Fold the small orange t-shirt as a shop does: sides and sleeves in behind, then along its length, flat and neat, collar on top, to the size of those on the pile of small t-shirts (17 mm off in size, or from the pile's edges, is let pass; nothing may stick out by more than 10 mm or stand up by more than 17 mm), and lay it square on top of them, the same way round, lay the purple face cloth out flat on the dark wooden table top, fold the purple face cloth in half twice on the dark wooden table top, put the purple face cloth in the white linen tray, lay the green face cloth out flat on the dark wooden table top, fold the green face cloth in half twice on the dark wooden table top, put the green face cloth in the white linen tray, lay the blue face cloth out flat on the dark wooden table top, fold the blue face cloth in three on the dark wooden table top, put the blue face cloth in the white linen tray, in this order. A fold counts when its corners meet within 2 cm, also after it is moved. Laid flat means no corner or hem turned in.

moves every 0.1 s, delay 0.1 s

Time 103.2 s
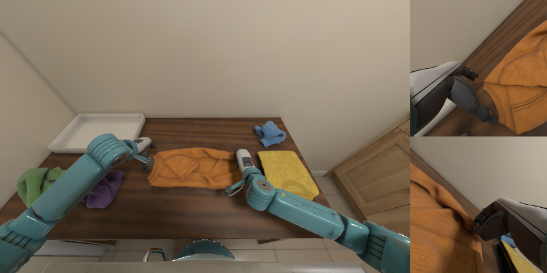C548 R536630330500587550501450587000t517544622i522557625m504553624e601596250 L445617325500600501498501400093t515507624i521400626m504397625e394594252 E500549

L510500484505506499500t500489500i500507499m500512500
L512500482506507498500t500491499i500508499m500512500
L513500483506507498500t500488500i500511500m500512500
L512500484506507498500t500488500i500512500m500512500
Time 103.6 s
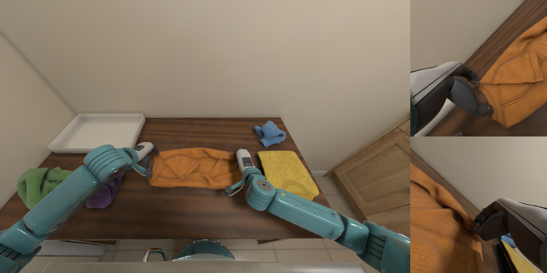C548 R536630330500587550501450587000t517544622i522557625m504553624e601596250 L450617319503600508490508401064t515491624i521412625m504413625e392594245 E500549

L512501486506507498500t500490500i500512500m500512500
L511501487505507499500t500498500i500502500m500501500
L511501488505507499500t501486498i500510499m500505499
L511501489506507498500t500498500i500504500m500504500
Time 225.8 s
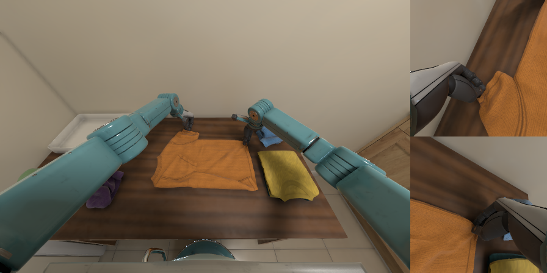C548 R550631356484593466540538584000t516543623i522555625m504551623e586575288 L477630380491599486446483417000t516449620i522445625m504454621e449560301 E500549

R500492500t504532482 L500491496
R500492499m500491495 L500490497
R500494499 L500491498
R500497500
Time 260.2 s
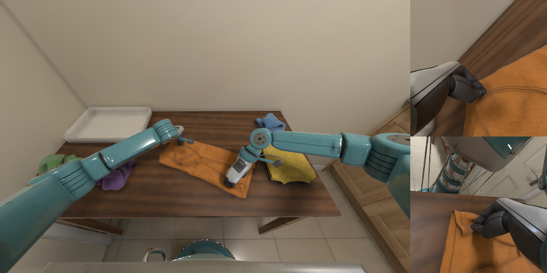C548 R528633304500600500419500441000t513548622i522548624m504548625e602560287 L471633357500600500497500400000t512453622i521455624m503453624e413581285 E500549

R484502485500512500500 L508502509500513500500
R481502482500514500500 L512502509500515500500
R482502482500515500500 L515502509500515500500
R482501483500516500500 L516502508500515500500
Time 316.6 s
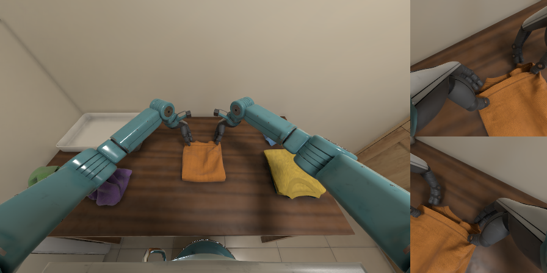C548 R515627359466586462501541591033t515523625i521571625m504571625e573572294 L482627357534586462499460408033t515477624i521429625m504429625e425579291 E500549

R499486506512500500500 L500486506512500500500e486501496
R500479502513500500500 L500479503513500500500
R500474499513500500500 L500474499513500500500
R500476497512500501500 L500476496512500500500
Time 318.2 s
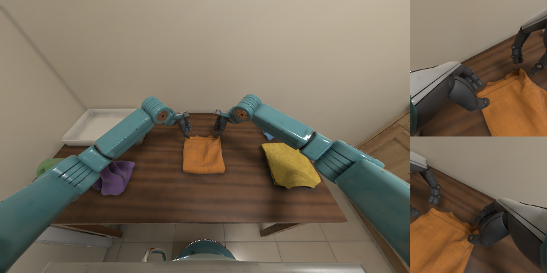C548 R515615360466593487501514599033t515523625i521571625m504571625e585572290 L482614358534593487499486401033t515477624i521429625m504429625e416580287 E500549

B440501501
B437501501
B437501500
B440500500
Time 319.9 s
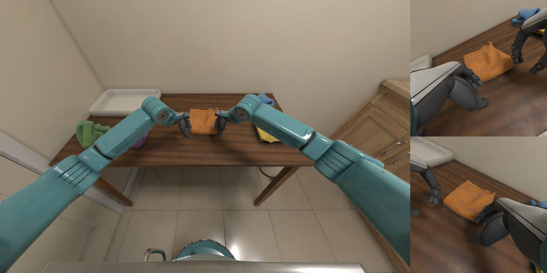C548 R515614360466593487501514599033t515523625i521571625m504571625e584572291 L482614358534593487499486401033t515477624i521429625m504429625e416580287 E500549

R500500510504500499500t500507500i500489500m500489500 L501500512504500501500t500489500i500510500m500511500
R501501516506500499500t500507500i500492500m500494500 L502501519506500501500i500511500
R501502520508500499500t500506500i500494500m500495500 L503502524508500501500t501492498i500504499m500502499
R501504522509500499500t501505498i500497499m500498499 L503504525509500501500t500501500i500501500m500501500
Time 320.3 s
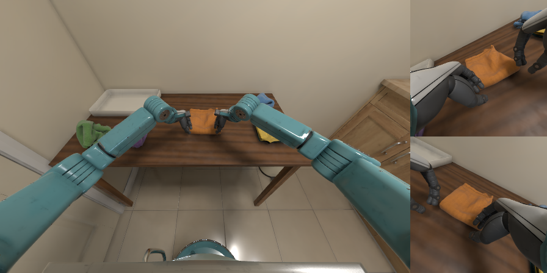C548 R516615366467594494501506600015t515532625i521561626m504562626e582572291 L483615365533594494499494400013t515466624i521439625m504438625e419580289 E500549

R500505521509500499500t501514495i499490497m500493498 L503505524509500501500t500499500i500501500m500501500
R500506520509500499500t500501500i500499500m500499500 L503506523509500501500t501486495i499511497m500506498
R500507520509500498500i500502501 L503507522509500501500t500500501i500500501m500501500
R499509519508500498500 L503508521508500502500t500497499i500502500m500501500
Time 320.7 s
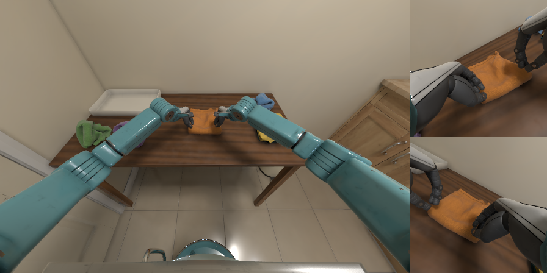C548 R516617375469595506501494600006t515537624i521557625m504559625e578573292 L484617376532595506499507400002t516459622i520445624m504441624e424580290 E500549

R499511519507500499500t500499500i500499500m500498500 L502510520507500502500t501489496i500507497m500504499
R499515518506500499500t500504500i500496500m500495500 L503515518505499501500t500500501i500503500m500503501
R499518517505500499500i500496500m500495500 L503519516505499501500m500503502
R498517513504501499500t500504500i500496500m500495500 L502517513504500501500t499504503m500502502
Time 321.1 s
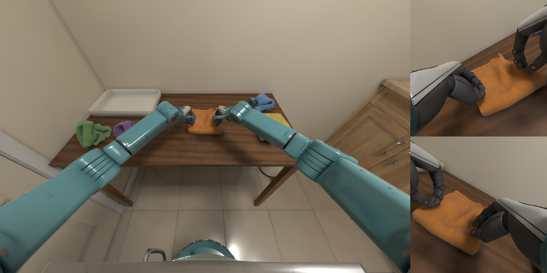C548 R515623383470594514500485599002t515538624i521556625m504555625e572574293 L485623384530594514499515401001t515460623i521445625m504444625e430579292 E500549

R498513509t500504500i500495500m500495500 L501513509503500500500t500499501i500503501m500505500
R499507505502500500500t500504500i500495500m500495500 L501507505t500496500m500506499
R500503502501500500500t500504501i500495500m500495500 Lt500495500i500505500m500506499
Rt500505500i500494499m500496500 Lt500496500i500506499m500505500
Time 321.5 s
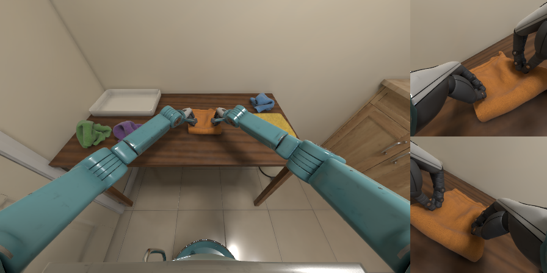C548 R515627386471594517501483598000t515541625i521552626m504550626e568575293 L485627386530594516499517402000t515459624i521447626m504450625e433579292 E500549

Rt500506499 Lt500495500i500506498m500504500
Rt501507497i499494498m500497498 Lt500494500
Rt502519492i498487495m501494496 Lt501490496i499507497m500503498
Rt504532484i497478489m501490493 Lt503476489i498516493m501508495
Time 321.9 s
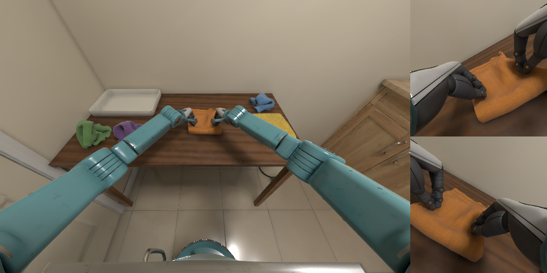C548 R515627386471594517501483598000t515542625i521550626m504547625e568575293 L485627386530594516499517402000t515458626i521449626m504452626e433579292 E500549

Rt506538478i496473485m501488492 Lt505462480i497526486m501513492
R500502500m500488493 L500502500t506460478i496528484m501514492
R500505500 L501506500t506462479i495527485
R499507500i496475486 L501508500
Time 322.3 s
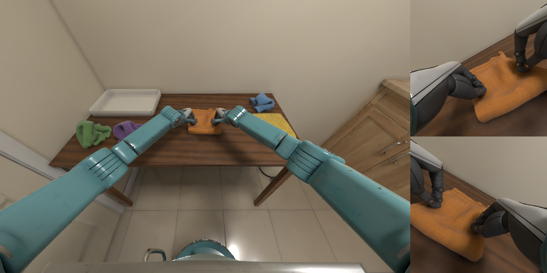C548 R515628386471594517501483598000t514546623i522549625m505546624e568575293 L485628386530594516499517402000t514453624i522450625m505454625e434580292 E500549

R499508500t506535480 L501508500
R500508501 L501508501
R500508501 L500509501
R500506500 L500507500
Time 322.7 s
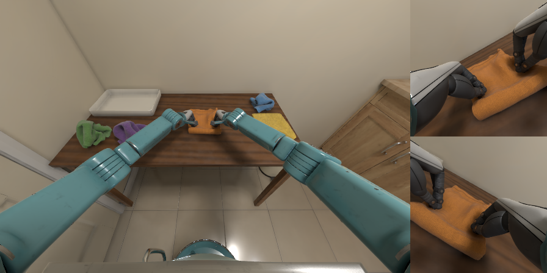C548 R515631386471594517501483598000t514546624i522549625m505546624e566576293 L486631387530594517499518402000t514453624i522451625m505454625e436580292 E500549

R500503500 L500505500
R500502500 Lm501512493
L500503500
hold
hold
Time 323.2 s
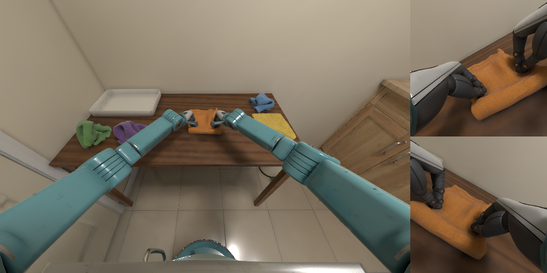C548 R515631386471594517501482598000t514546624i522549625m505546624e566576293 L486631387530594517499518402000t514453624i522451625m504455624e436580292 E500549

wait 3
R500502499 L499504498
R500502495 L499503495
R500502491 L499504490
R501503485 L500504485
R500504481 L500505480
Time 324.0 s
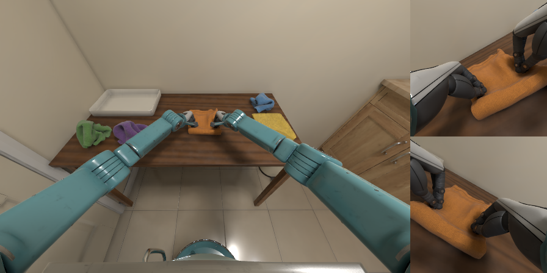C548 R515631384471594517501482598000t514546624i522549625m505546624e569578291 L486631384530594517499518402000t514453624i522451625m504454625e433583290 E500549

R500504478 L500505477
R500505475 L500506475
R500505474 L500507474
R501506474 L500507473
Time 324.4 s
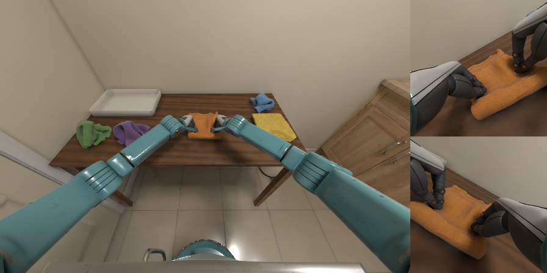C548 R514631376471594518501482598000t514546624i522549625m505546624e575582288 L486631377530594517499518402000t514453624i522451625m504454625e428587286 E500549

R500506474 L499507474
R500507474 L500508474
R500507474 L500508473
R501507474 L500508473
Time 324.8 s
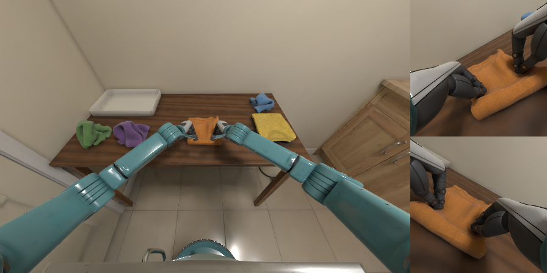C548 R514631366471594518501482598000t514546624i522549625m505546624e580586282 L486631367530594518499519402000t514453624i522451625m504454624e423592279 E500549

R501507473 L499509473
R500508473 L500509473
R500508473 L500509472
R501508473 L500509472
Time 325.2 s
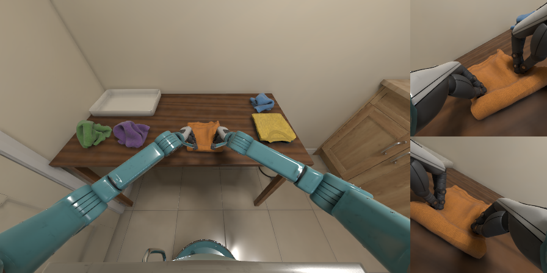C548 R514631355471594518501481598000t514546624i522549625m505546624e586590276 L486631355530594518499519402000t514453624i522451625m504454624e418597271 E500549

R501508473 L499509473
R500508473 L499509473
R501508473 L500509473
R501508473 L500509473
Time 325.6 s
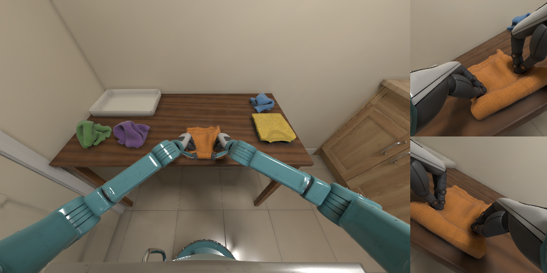C548 R514631346471594518501481598000t514546624i522549625m505546624e588593271 L486631346530594518499519402000t514452624i522451625m504454624e415599266 E500549

R500508475 L500509474
R500508478 L499509477
R500508482 L499509482
R501508487 L499509487
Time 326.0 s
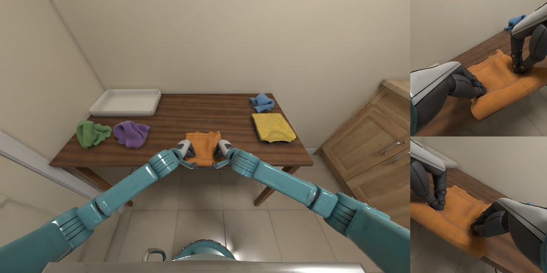C548 R514631336471594518501481598000t514546624i522549625m505546624e591595265 L486631336530594518499519402000t514452624i522451625m504454624e413602259 E500549

R501508492 L500509492
hold
hold
hold
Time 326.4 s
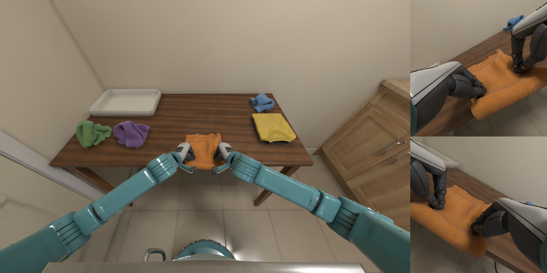C548 R514631334471594518501481598000t514546624i522549625m505546624e592595265 L486631334530594518499519402000t514452624i522451625m504454624e412602259 E500549

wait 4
R501502498 L500503497
R501496498499500500500 L500497497499500501500
R501489499501500500500 L500489498
R500482499502500500500 L500483499502500500500
R501482497505500500500 L499482497505500499500
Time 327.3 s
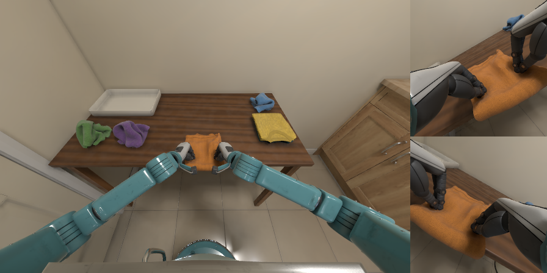C548 R514628333471594518501481598000t514546624i522549625m505546624e592595265 L486628333529594517499518402000t514452624i522451625m504454625e412601259 E500549

R501486495508500501500t506534480 L498486495508501499500t506466481m502511493
R503490491510500501500t504521489i498488494m500498497 L498490491510501499500t505479489i497514492m501502496
R504491488511499501500t502494499i500508500m499512501e511502485 L498491487511500499500t502507499i499493500m499484502
R504493485511499501500t501478501i500523500m499527503e512502484 L497493485511500499500t502525501i499476501m499475501
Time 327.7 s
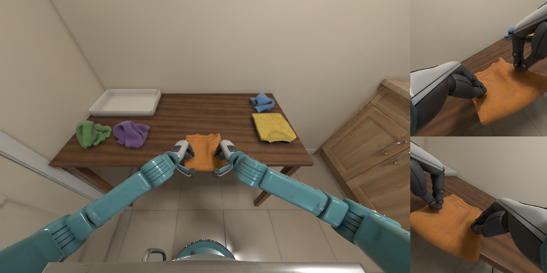C548 R515622330470591529501470595000t514546623i522551626m504548624e595596260 L485622331530591528499530405000t514452623i523450625m504452624e409602253 E500549

R504494484511500502500t500473502i500521501m500521502 L497494484511501499500i499478500m500476501
R503496485510500502500i499517500m500515500 L497496485510501499500t500522501i499482500m501484500e491501479
R503498487510500501500t500489500m500507498 L499498486510500499500e493501479
R501501489511499500500m500504499 L499501488511500499500
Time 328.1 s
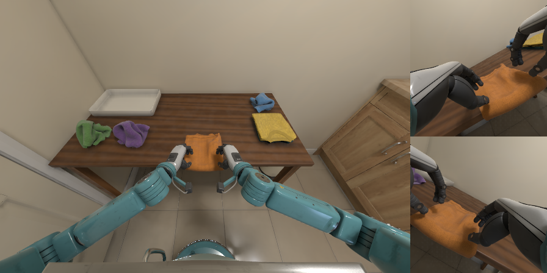C548 R516619325468585542501456590037t515521625i522573626m504572626e599597252 L484619325532585542499544410037t515478625i521426626m504426625e406603245 E500549

R500503489511500500500t500502500i500497500m500498500 L500503489511500499500t500499500i500502500m500502500
R500505490511500501500t500498500i500502500m500502500 L500504490511500499500t500504500i500497500m500497500
R500506490510500501500t500492500i500508500m500508500 L500506491510500499500t500510500i500491500m500491500
R501507491510499500500t500486500i500515500m500515500 L500508491510501500500t500515500i500485500m500485500
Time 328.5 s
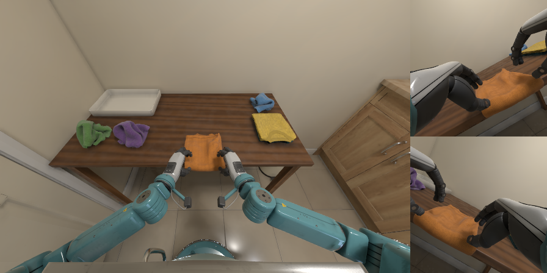C548 R516620321468577555501442581041t515519625i521575626m504575625e599599244 L484620321533577554499558418043t515482624i521424626m504424626e406605235 E500549

R500508492511499500500t500486500i500514500m500514500 L500508491511501500500t500513500i500487500m500487500
R500510493511500501500 L500509492511500500500
R500511493511500501500 L500511494511500499500
R500512495511500500500e497504492 L500512496511500500500e507503487
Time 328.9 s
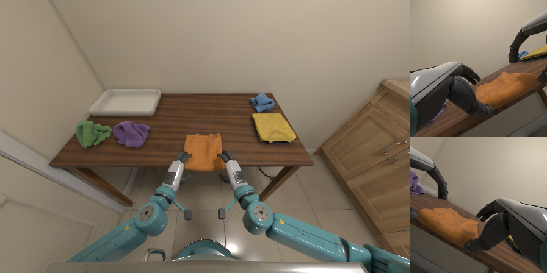C548 R516623318467567566501430572071t515504625i521590626m504590625e598601237 L484623318534568565499570428072t515496625i521409626m504409626e408606225 E500549

R500514497510500500500 L499514497510500500500
R500518499510500500500 L499519498510500500500
R501522499510500500500 L500522499510500500500
R501521499508500500500 L500520499509500500500
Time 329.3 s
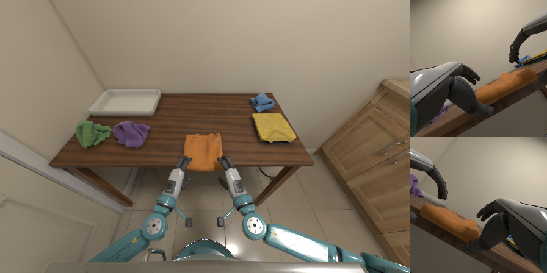C548 R516628317467558574500421562072t515503625i521590626m504590625e596603236 L484629317534559573499578438073t515497624i521409626m504409626e410606223 E500549

R500516499506500500500 L500515500506500500500
R500508500 L500509500503500500500
hold
R500501500500500500500
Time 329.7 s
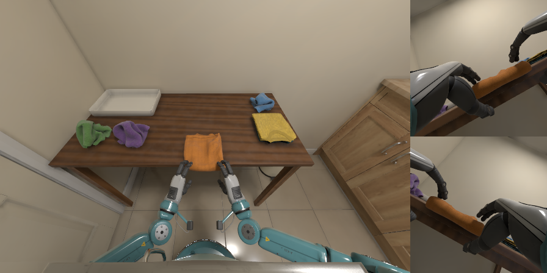C548 R516635317467551579500416554072t515503625i521590626m504590625e593604237 L484635317534551579499584445073t515497624i521409626m504409626e411607227 E500549

hold
hold
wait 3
L500499501
hold
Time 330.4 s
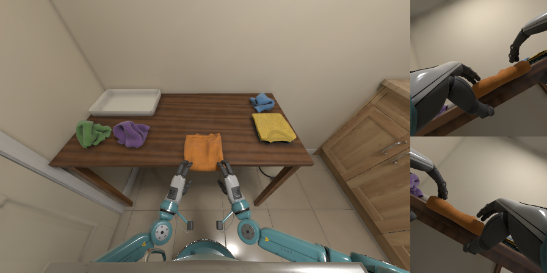C548 R516635317467551579500416554072t515503625i521590626m504590625e593604237 L484635317534552579499584445073t515497624i521409626m504409626e411607227 E500549

hold
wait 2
R499498505501500500500t500504500i500496500m500496500 L501499504501501499500t500496500i500503500m500504500
R498497509502499500500m500495500 L502497509502501499500t500495500i500506500m500505500
R499496511t500504500m500495500 L502497511t500495500i500503500m500505500
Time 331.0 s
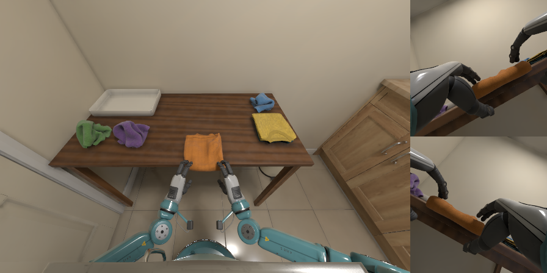C548 R516634318467550580500416553068t515505625i521588626m504588625e593604238 L484634318535551579499584446070t515495624i521411626m504411626e411607229 E500549

R500497509t500506500i500494500m500495500 L501498509501500500500t500494500i500505500m500507500
R500498507t500509500i500491500m500495500 L500498507t500496500i500509500
R500499505t500506500i500494500m500493500 L500498505t500494500i500511500m500507500
R500500504t500508500i500495500 L500500504t500490500i500510500m500506500
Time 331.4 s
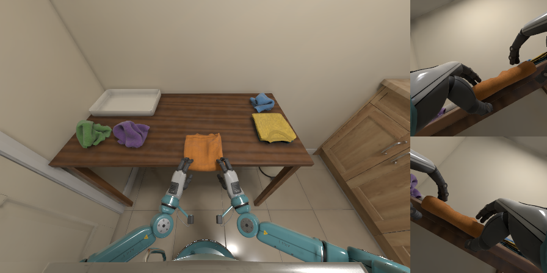C548 R516633321466550580500415553056t515511625i521582626m504583625e593604239 L484634322535549579499585447057t515490624i521417626m504418626e412608230 E500549

R500500503t500505500i500493500m500493500 L500501503t500489500m500507500
R500501503t500509500i500494500 L500501503t500490500i500506500m500506500
R500502503t500510500i500493500m500493500 L500501502t500496500i500507500m500507500
R500502503t500509500i500494500 L500502502t500497500i500507500m500506500
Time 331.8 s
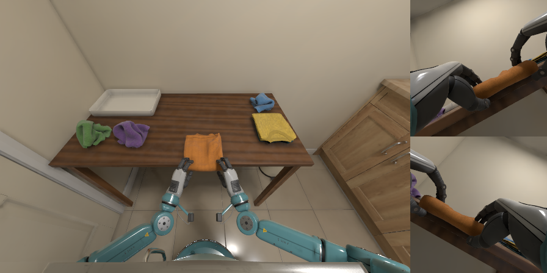C548 R516634323466550580500415553038t515521625i521573626m504574625e592604240 L484634323535549579500585447035t515478625i521429626m504427626e412608231 E500549

R500502502i500494500m500493500 L500503502t500494500i500507500m500506500
R500502502t500505500i500493500 L500502503t500496500i500506500m500506500
R499501502t500505500i500493500m500493500 Lt500494500i500507500m500506500
R499500502t500505500i500493500 L500500502t500495500i500506500m500506500
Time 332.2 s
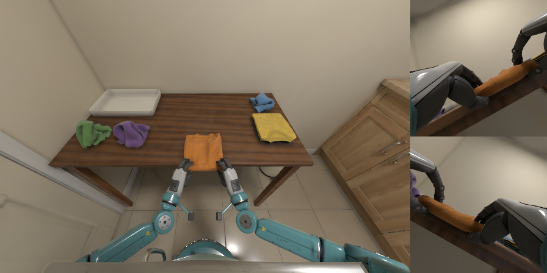C548 R516634324466550580500415553023t515529625i521565626m504567625e591604241 L484634324535549579499585447023t515473625i521437626m504434626e413608232 E500549

R500499502t500506500i500494500m500494500 L500499502t500495499i500504499m500506499
Rm500494499 Lt500494499m500505499
Rt500508498i500494498m500497499
Rt502521492i499485494m501493497
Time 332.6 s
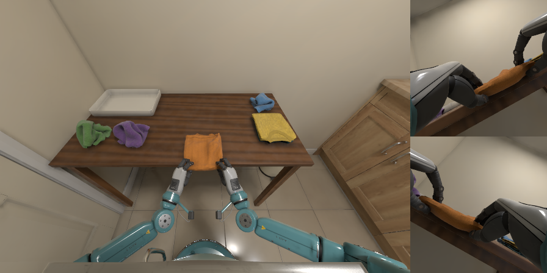C548 R516634324466550580500415553012t515533625i521559626m504561626e591604241 L485634325535549579500585447014t515469624i521441625m504440626e413608233 E500549

Rt504532485i498478490m501489495 Lt500496500i500505500m500506500
Rt505535481i498475488m501487494 Lt500496500
Rt504534482 Lt500495500i500506500m500506500
Ri494478489 Lt500493499i500507499m500503498
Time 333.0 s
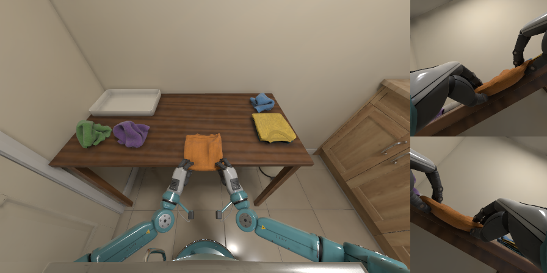C548 R516634325466550580500415553004t517538623i524556625m505560625e591604241 L485634325535549580500585447010t515467625i521443626m504442627e413608233 E500549

Ri496476488 Lt500497499i500508498m500502498
Rm500487495 Lt500496499i500506499m501504499
Ri498475488 Lt501482494i498513495m501509497
Rt505534482 Lt503468487i497521490m501513494
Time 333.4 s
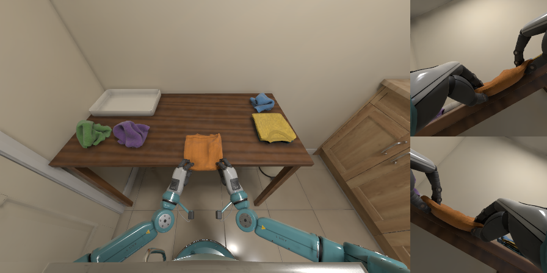C548 R516634325466549580500415553004t516539623i522556625m505560625e591604241 L485634325535549580500585448009t515467625i522445627m504442627e413608233 E500549

Lt505459479i497527485m501517491
Ri498475487m500487494 Lt505462480
Lm499516492
hold
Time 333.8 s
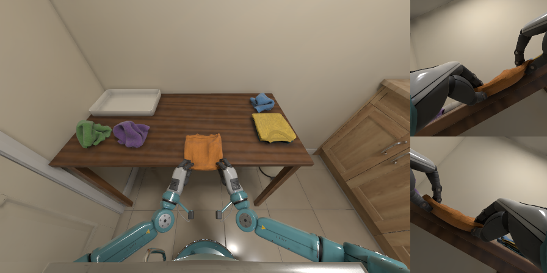C548 R516634325466549580500415552004t515539623i521556625m505559625e591604241 L484634325535549580500585448003t516463624i522446626m509444626e413608233 E500549

Lt505463480
Li497528485
Lt506462480m503516492
hold
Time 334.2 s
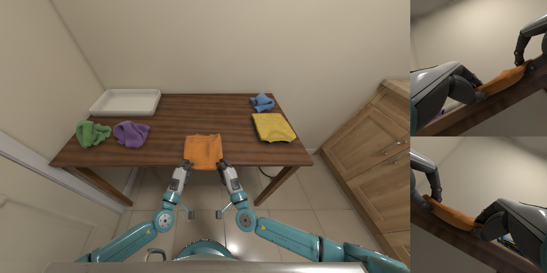C548 R516634325466549580500415552004t515539623i521556625m505559625e591604241 L485634325535549580500585448003t514463624i521446626m502444626e413608233 E500549

hold
hold
hold
R500496500497501500500 L500496501498500500500
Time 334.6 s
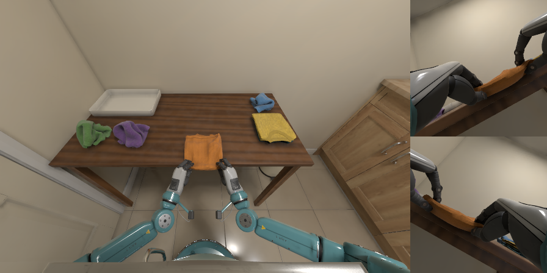C548 R516634325466549580500415552004t515539623i521556625m505559625e591604241 L484634325535549580500585448003t515463624i521446626m509445626e413608233 E500549

R501490501495501500500 L500490501495500500500
R501483502494500500500 L500483502493500500500
R500478503492500500500 L500477503492500501500
R500476504491500500500 L499475504491500501500
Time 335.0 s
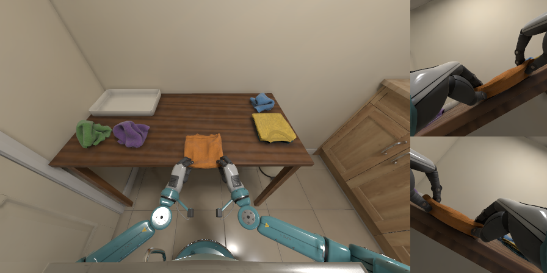C548 R516628325467556576501420560003t515539623i521556625m505558625e594603240 L484628325535556575499580440003t515463624i521446626m509445626e413608229 E500549

R500476504490500500500 L499475505491500500500
R500477505490500500500e507493510 L500477505491500500500
R500478506490500500500t505535481e507492515 L500478506490500500500
R501479507490500500500i498474487 L500480506489500500500
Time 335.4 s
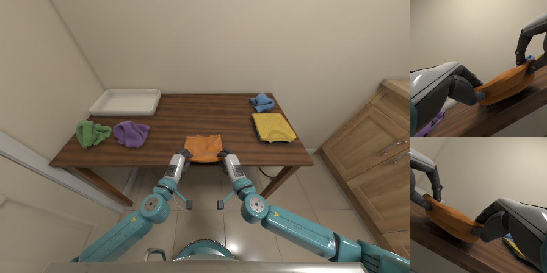C548 R516619327467566567501429571003t515539623i521556625m505558625e597601243 L484618327535566567499571430003t515463624i521446626m509445626e411607232 E500549

R500481507490500500500 L500482506490500500500
R500488504 L501489504493500500500
R500496501498500500500
hold
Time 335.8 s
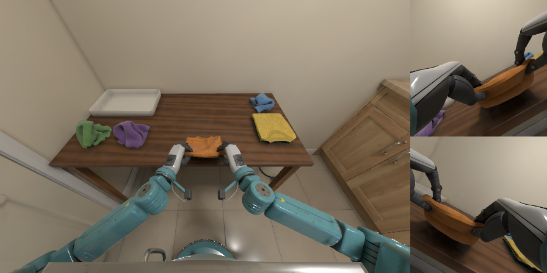C548 R516614328467572561501436577003t515538624i522555625m505558625e598599248 L485614329535572560499564423003t515464624i521447626m509445626e408606239 E500549

hold
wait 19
Rm499488494
hold
hold
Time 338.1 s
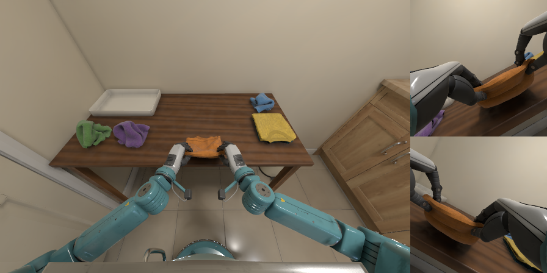C548 R516614328466572561501436577003t515539624i522555626m504558625e598599248 L484614329535572560500564423003t515464624i521447626m509445626e408606239 E500549

hold
hold
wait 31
R500492504496500500500 L500492503496500500500
R500484508491500500500 L500484507492500500500
